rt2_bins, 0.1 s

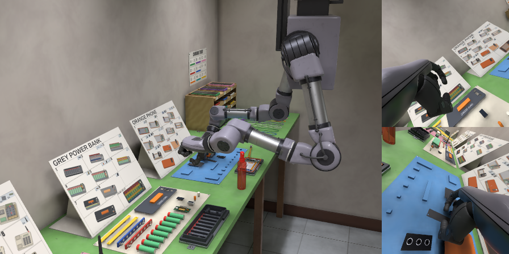R 438 -262 7, -6 2 -100, 50 87 -1, 11, tips 16 28 108, 22 65 110, 5 43 74, -11 40 66, -27 38 59. L 428 230 203, 45 -21 -87, -79 36 -50, 10, tips 16 -29 108, 22 -64 110, 5 -43 74, -11 -40 66, -27 -37 59. Base. Camera 89 1575 758, 22 -93 -30, -97 -23 -2

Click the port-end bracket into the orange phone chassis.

0 128 128 127 128 130 126 223 128 128 128 128 128 128 128 128 128 128 128 128 128 128 128 128 128 128 128 128 128 227 128 128 128 128 128 128 128 128 128 128 128 128 128 128 128 128 128 128
